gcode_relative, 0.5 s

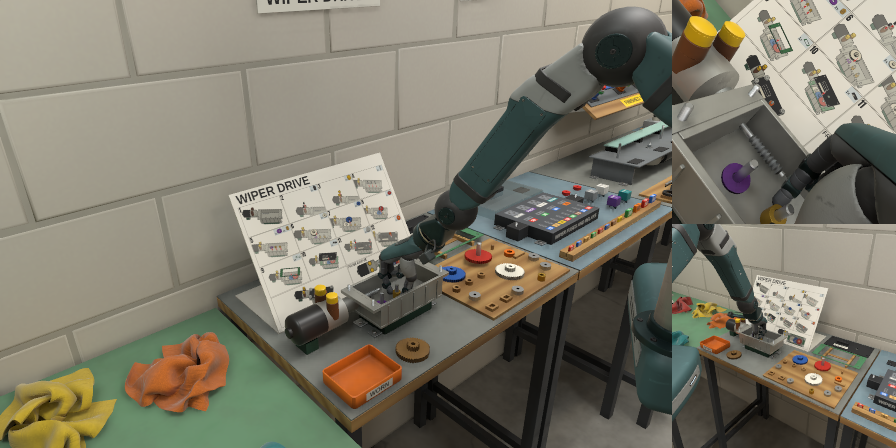R 197 599 910, 0 0 -100, 25 97 0, 7, tips 15 33 124, 15 65 125, 7 44 63. Base. Camera -648 315 1472, 82 40 -41, 43 -90 -4

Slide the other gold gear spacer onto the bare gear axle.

G91 G1 X17.2 Y-18.3 Z77.4 A0.1 B-0.1 C-1.9 S13.9
M100 (thumb) -0.1 -5.2 0.0
M100 (index) 0.0 1.2 0.0
M100 (middle) 0.0 -1.6 7.2
